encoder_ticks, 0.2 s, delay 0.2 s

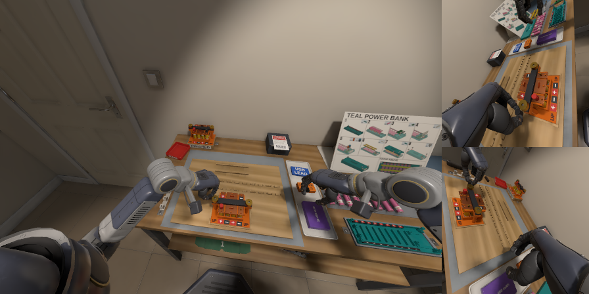R joints 89 73 -81 120 86 -69 -10, 391 -262 1006, 0 0 -100, 79 62 0, 31, tips 14 24 124, 24 70 126, 7 69 125, -10 40 66, -21 39 59. L joints 56 37 -78 126 44 -87 3, 379 85 951, 0 0 -100, -70 72 0, 1, tips 15 -34 124, 16 -56 125, 7 -44 65, -9 -41 57, -21 -40 52. Torso joints 597. Base. Camera 114 10 1463, 72 9 -69, 13 -99 0
3060,2879,1126,3412,3025,1260,1929,31,14,24,124,24,70,126,7,69,125,-10,40,66,-21,39,59,2686,2472,1161,3479,2546,1054,2081,1,15,-34,124,16,-56,125,7,-44,65,-9,-41,57,-21,-40,52,597,0,0,2048

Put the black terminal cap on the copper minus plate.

3062,2878,1125,3414,3025,1260,1929,31,14,24,124,24,70,125,6,69,125,-10,40,66,-21,39,58,2464,2657,1345,3441,2757,992,2114,0,16,-51,118,19,-39,119,7,-45,63,-10,-42,56,-21,-40,52,598,0,0,2048
